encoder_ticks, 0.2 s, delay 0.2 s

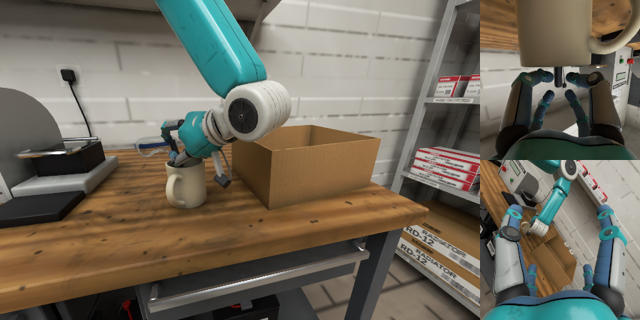R joints 36 35 0 144 85 -63 92, 322 -85 355, 24 97 -7, 97 -24 6, 126, tips 0 -73 123, 72 0 123, 0 72 123, -72 0 123. L joints 110 36 -129 114 85 -104 125, 409 350 129, 14 92 -37, -76 -14 -64, 30, tips 0 21 123, 22 0 122, 0 -22 122, -20 0 122. Torso joints 491. Camera 156 48 227, 81 49 -33, 52 -86 0
2457,2443,2044,3685,3014,1331,3099,126,0,-73,123,72,0,123,0,72,123,-72,0,123,3302,2462,581,3341,3012,867,3470,30,0,21,123,22,0,122,0,-22,122,-20,0,122,491

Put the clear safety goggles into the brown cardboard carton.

2456,2443,2045,3685,3015,1331,3098,126,0,-73,123,72,0,123,0,72,123,-72,0,123,3312,2462,589,3343,3022,860,3466,46,0,34,124,34,0,123,0,-34,123,-34,0,123,491
